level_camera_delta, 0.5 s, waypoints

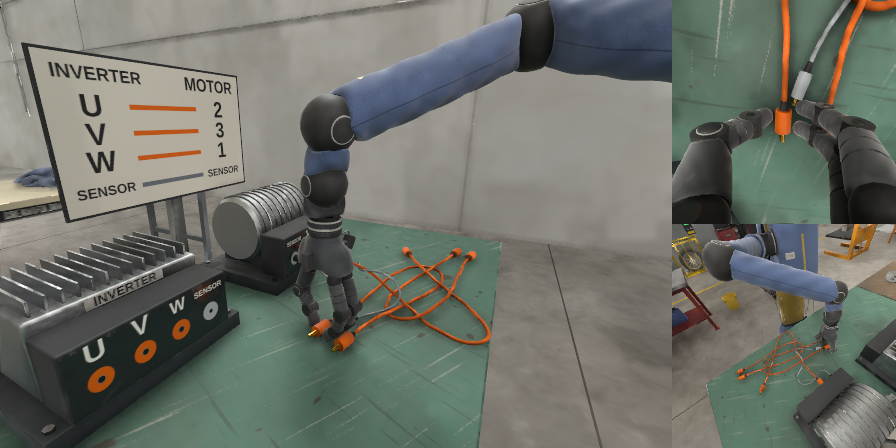R -20 366 548, -1 100 0, 75 1 -66, 28, tips 0 -26 177, 15 24 178, -15 23 178. Base. Camera 389, 0 30 95, 100 -1 0

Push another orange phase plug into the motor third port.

R514500516501500500501t500500500i500502501m500501501 B500500500
